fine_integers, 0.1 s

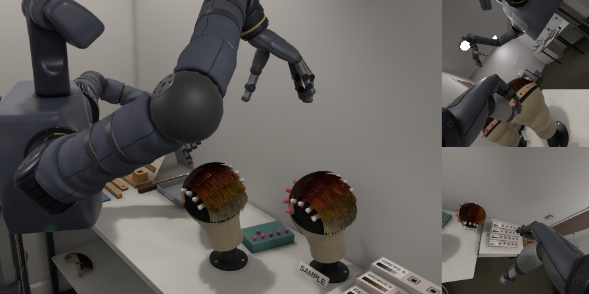R 487 -148 618, 0 0 -100, 100 0 0, 96, tips 15 -12 123, 21 106 124, 4 106 125, -13 107 122, -28 104 102. L 389 334 283, 21 -64 -74, 24 77 -59, 0, tips 15 -36 124, 16 -57 125, 6 -45 62, -10 -42 56, -22 -42 51. Base. Camera 189 -1001 849, 20 91 -36, 98 -21 3
48709,-14788,61829,-22222,-22190,19,9600,1494,-1205,12306,2111,10564,12424,395,10632,12532,-1255,10668,12163,-2815,10435,10223,38895,33401,28289,2332,26849,-9513,29,1484,-3596,12352,1592,-5741,12496,634,-4509,6250,-991,-4209,5602,-2181,-4193,5101,0,0,0

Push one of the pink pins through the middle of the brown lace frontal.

48705,-14827,61833,-22224,-22192,11,9600,1492,-1200,12307,2113,10562,12425,393,10631,12533,-1256,10666,12164,-2815,10434,10224,38160,32864,28797,2671,26382,-9756,28,1615,-4840,11922,1774,-4543,12046,624,-4524,6319,-1005,-4197,5616,-2114,-4105,5159,4,0,1
